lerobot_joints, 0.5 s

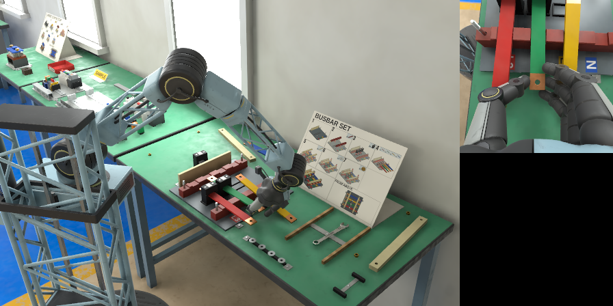R joints 99 48 22 100 9 58 -50, 239 -558 49, 34 44 -83, 80 -60 1, 25, tips 0 -23 175, 30 19 177, 0 25 178, -30 17 176. Torso joints 480. Base. Camera -1123 -823 1066, 84 23 -49, 24 -97 -4
{"j1.pos": 98.8, "j2.pos": 48.4, "j3.pos": 21.9, "j4.pos": 99.6, "j5.pos": 9.1, "j6.pos": 58.5, "j7.pos": -50.2, "grip.pos": 16, "thumb_x.pos": 0.0, "thumb_y.pos": -23.1, "thumb_z.pos": 175.0, "index_x.pos": 30.3, "index_y.pos": 19.1, "index_z.pos": 176.5, "middle_x.pos": 0.0, "middle_y.pos": 25.1, "middle_z.pos": 178.2, "ring_x.pos": -30.3, "ring_y.pos": 16.6, "ring_z.pos": 176.2, "t1.pos": 480.5, "forward.pos": 0.0, "left.pos": 0.0, "turn_left.pos": 0.0}

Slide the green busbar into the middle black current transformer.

{"j1.pos": 98.4, "j2.pos": 48.1, "j3.pos": 22.1, "j4.pos": 100.5, "j5.pos": 9.3, "j6.pos": 57.8, "j7.pos": -50.0, "grip.pos": 7, "thumb_x.pos": 0.0, "thumb_y.pos": -17.1, "thumb_z.pos": 173.2, "index_x.pos": 30.3, "index_y.pos": 17.4, "index_z.pos": 176.4, "middle_x.pos": 0.0, "middle_y.pos": 15.1, "middle_z.pos": 175.2, "ring_x.pos": -30.3, "ring_y.pos": 17.6, "ring_z.pos": 176.2, "t1.pos": 480.4, "forward.pos": 0.0, "left.pos": 0.0, "turn_left.pos": 0.0}
